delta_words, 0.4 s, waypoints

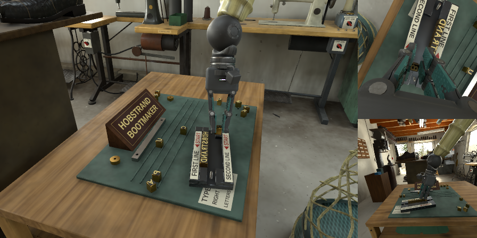R 105 342 557, -3 94 -34, -100 0 8, 17. Base. Camera 432, 0 50 86, 100 0 0

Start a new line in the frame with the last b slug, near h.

R right 2 down 1 away 2 cw 2 close 6 B500500500
